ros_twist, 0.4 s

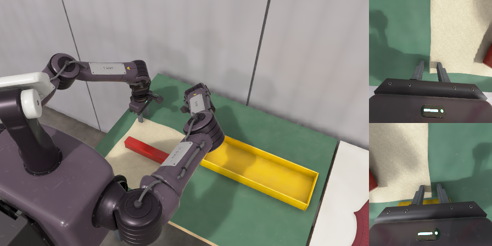R 617 -125 13, 0 0 -100, 100 -1 0, 32. L 614 158 13, 0 0 -100, -100 0 0, 33. Base. Camera -167 -465 1162, 56 30 -77, 48 -88 0

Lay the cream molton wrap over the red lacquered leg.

right_twist: {linear: {x: -0.012, y: 0.000, z: 0.001}, angular: {x: 0.00, y: 0.00, z: 0.00}}
right_gripper: {position: 0.015}
left_twist: {linear: {x: -0.014, y: 0.001, z: 0.000}, angular: {x: 0.00, y: 0.01, z: 0.00}}
left_gripper: {position: 0.015}
cmd_vel: {linear: {x: 0.000, y: 0.000}, angular: {z: 0.000}}
